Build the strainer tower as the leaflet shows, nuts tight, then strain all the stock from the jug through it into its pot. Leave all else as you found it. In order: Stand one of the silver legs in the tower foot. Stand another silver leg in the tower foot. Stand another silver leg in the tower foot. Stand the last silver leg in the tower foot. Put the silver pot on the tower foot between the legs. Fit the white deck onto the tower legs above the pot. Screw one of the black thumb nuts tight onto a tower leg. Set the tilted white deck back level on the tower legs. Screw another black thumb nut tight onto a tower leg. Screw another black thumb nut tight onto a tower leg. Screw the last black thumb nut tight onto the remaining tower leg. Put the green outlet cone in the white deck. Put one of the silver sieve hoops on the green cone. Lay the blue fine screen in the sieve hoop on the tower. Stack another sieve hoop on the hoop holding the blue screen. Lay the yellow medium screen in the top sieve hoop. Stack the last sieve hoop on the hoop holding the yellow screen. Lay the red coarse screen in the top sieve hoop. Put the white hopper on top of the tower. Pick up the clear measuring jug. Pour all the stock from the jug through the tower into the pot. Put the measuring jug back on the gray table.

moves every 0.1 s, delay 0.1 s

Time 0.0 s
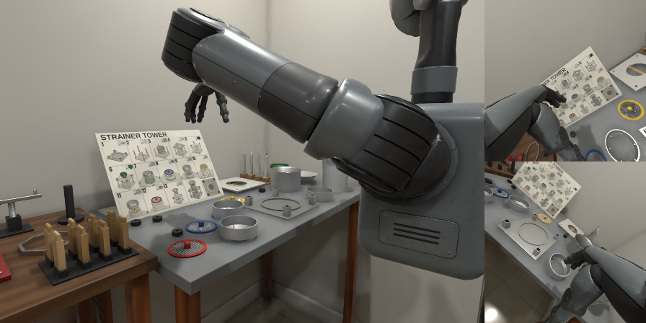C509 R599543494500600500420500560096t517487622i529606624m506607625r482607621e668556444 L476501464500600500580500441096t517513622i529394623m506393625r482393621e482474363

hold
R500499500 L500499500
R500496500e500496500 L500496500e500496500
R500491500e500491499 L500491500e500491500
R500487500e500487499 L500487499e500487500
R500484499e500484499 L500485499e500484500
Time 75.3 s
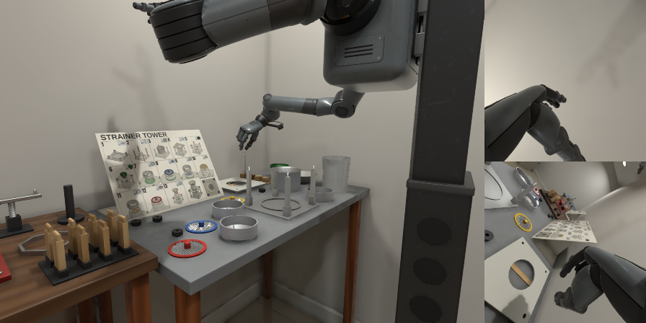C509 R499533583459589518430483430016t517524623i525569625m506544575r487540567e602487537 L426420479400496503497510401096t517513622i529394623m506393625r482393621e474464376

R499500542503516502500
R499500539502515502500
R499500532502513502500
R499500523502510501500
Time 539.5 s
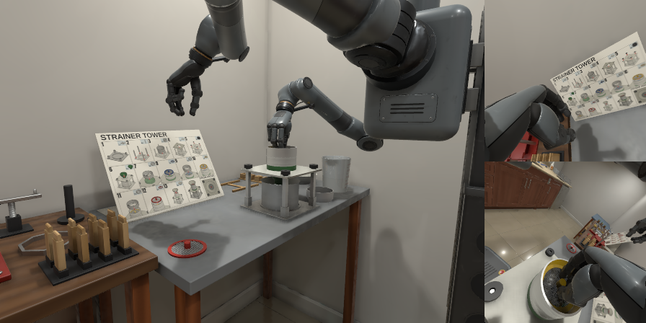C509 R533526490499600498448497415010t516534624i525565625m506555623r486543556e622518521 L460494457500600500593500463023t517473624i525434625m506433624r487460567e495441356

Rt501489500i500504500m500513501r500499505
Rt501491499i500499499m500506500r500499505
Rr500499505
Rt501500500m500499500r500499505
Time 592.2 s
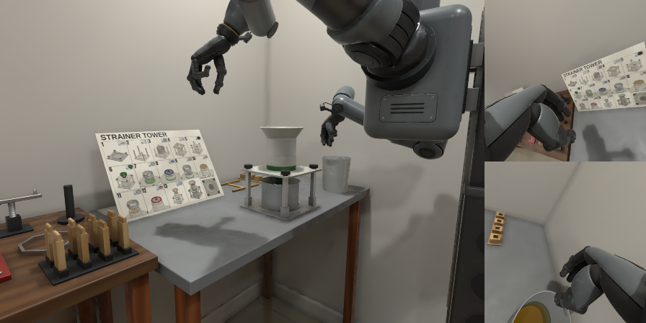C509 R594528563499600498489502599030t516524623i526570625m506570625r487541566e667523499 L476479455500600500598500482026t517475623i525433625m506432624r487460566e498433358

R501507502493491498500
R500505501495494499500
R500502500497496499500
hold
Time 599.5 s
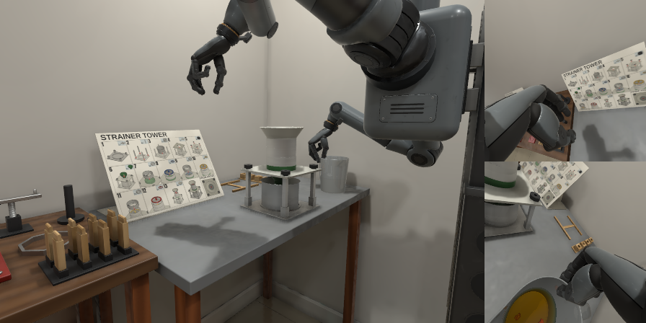C509 R583544553513599496406514530001t517536624i524553626m506553624r486542556e660529495 L476479455500600500598500482026t517475623i525433625m506432624r487460566e498433358

Rt500492500i501514499m500509500r500499504
Rt500486500i502521497m500515501r500498506
Rt500489500i502517498r500498508
Rt500495500i501508499m500508500
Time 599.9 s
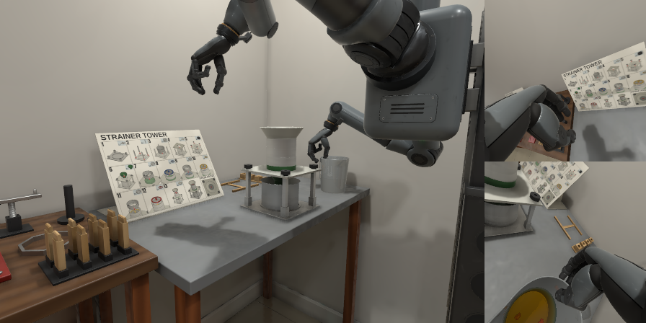C509 R583544553513599496406514530023t517526624i525567624m506564625r487541561e660529495 L476479455500600500598500482026t517475623i525433625m506432624r487460566e498433358

Ri500500501r500500504
hold
R500494500m500501500r500500502
R500485500i500499500
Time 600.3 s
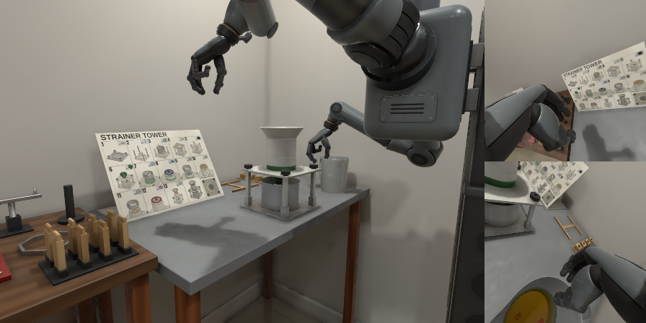C509 R583544553513599496406514530030t517524624i526570625m506569624r487540566e660529495 L476479455500600500598500482026t517475623i525433625m506432624r487460566e498433358

R500478500
R500476500
R500480500
R500490500
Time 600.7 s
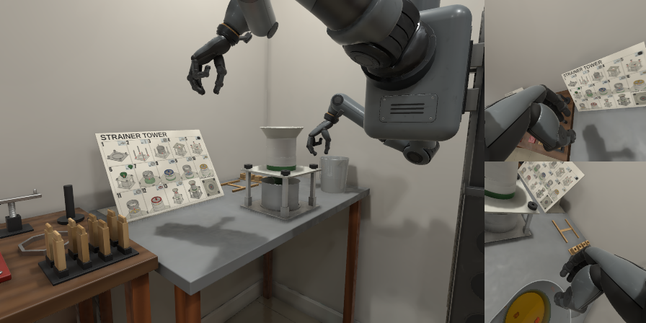C509 R583534553513599496406514530030t517524624i526570625m506570624r487540567e658528499 L476479455500600500598500482026t517475623i525433625m506432624r487460566e498433358

hold
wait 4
R500501500
hold
hold
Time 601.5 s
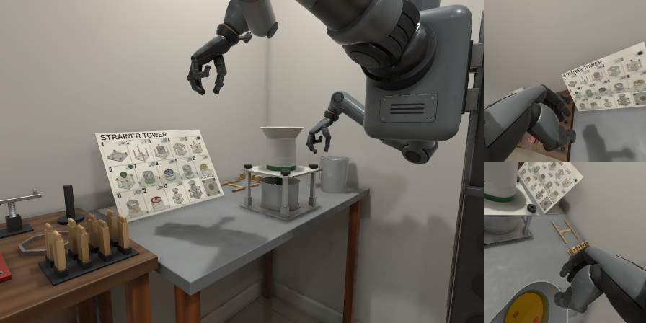C509 R583533553513599496406514530030t517524624i526570625m506570624r487540567e658528500 L476479455500600500598500482026t517475623i525433625m506432624r487460566e498433358

hold
R500498500 L500498500
R500493500e499494499 L500493500e500492501
R500486500e499486498 L500486500e500484501
R500479500e500480499 L500479500e500478501
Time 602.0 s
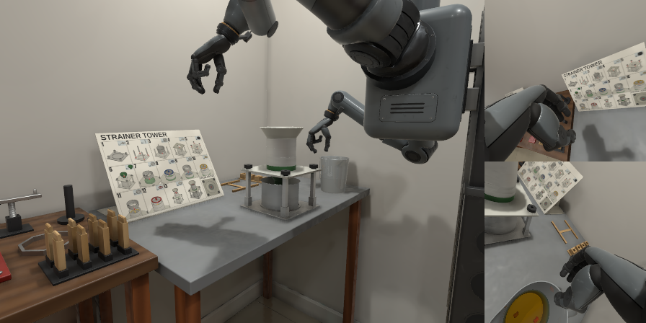C509 R583532553513599496406514530030t517524624i526570625m506570624r487540567e658527500 L476478455500600500598500482026t517475623i525433625m506432624r487460566e498432358

R500475499e499478502 L501475499e501477501
R500473500e499478502 L501474499e501478501
R500475500e500478501 L500475500e500478501
R500479500e501478500 L499478500e500478501
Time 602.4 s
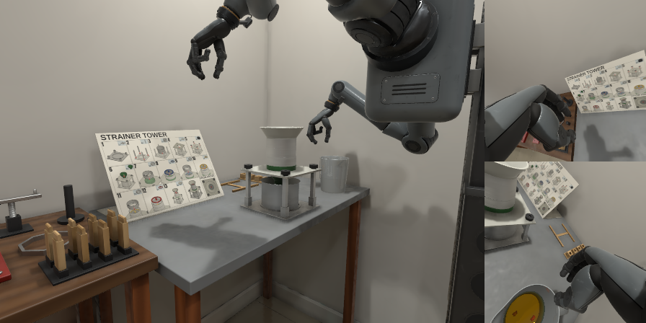C509 R583522553513599496406514530030t517524624i526570625m506570624r487540567e657517501 L476468455500600500598500482026t517475623i525433625m506432624r487460566e498422358

R500480500e500479500 L500479500e500479501
R500479500e500480500 L500480500e500480501
R500479500e500480500 L500480500e500480501
R500481500e500480499 L500481500e500480501
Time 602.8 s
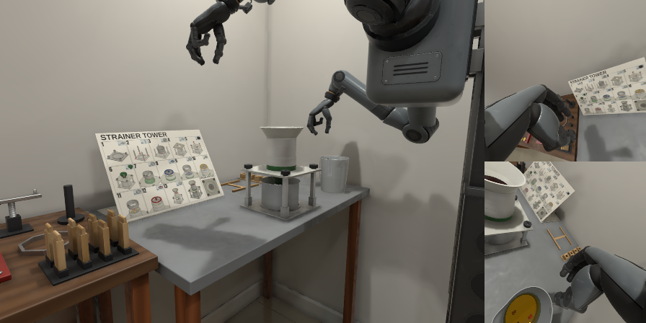C509 R583512553513599496406514530030t517524624i526570625m506570624r487540567e657508501 L476458455500600500598500482026t517475623i525433625m506432624r487460566e498412358

R500481500e500480499 L500481500e500479501
R500485500e501481497 L500485500e499481501
R500491500e502487497 L500491500e499487500
R500497500
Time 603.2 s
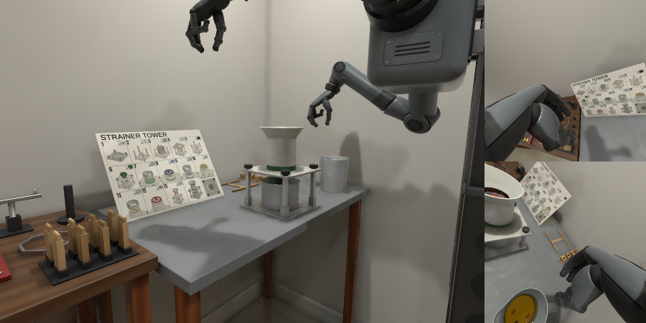C509 R583504553513599496406514530030t517524624i526570625m506570624r487540567e657499500 L476450455500600500598500482026t517475623i525433625m506432624r487460566e498404358

hold
L500499500
hold
hold
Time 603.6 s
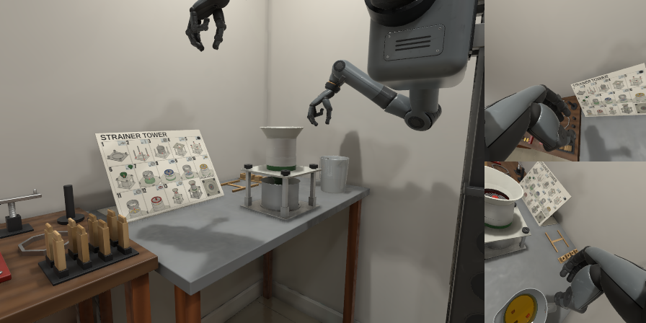C509 R583504553513599496406514530030t517524624i526570625m506570624r487540567e658498500 L476450455500600500598500482026t517475623i525433625m506432624r487460566e498402358

R503507505504502500500
R506516510508503500500
R509525514511505500500
R510530518513506499500
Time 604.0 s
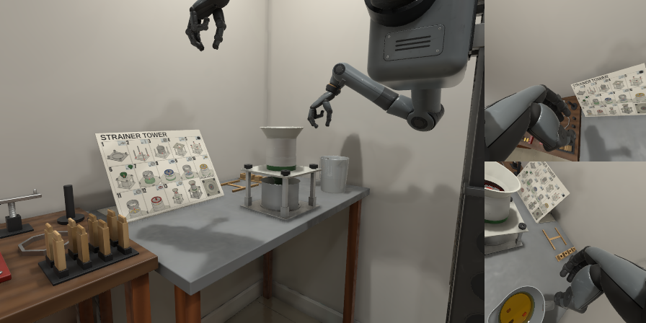C509 R584507555513599501407512533030t517524624i526570625m506570624r487540567e660498497 L476449455500600500598500482026t517475623i525433625m506432624r487460566e498402358

R511532518515508497500
R511532516515509495500
R509529514515510495500
R507526512514511495500
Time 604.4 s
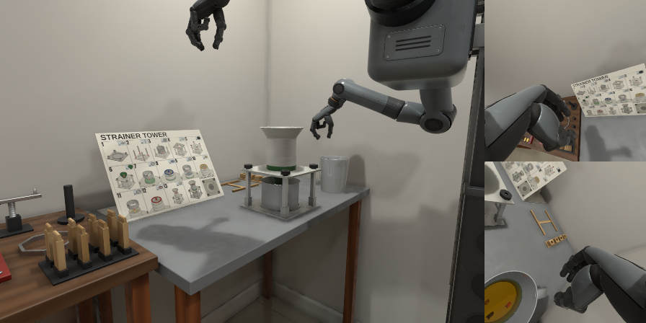C509 R589520564518596519412508546030t517524624i526570625m506570624r487540567e664500489 L476449455500600500598500482026t517475623i525433625m506432624r487460566e498402358

R506522510513512494500
R505519509513512493500
R503516507512512493500
R502513506511512493500
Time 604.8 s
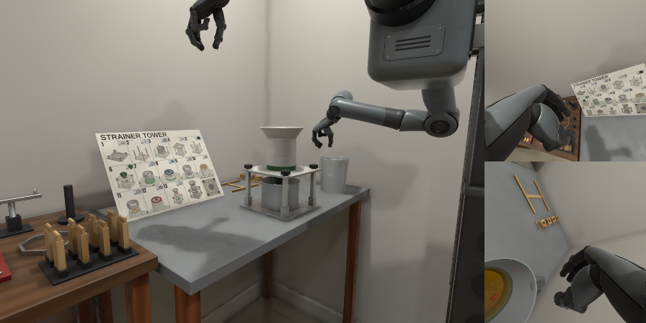C509 R592531570533588534424504564030t517524624i526570625m506570624r487540567e661504482 L476449455500600500598500482026t517475623i525433625m506432624r487460566e498402358

R501511506510512492500
R500509505510513491500
R499506505509513490500
R498505504508513490500
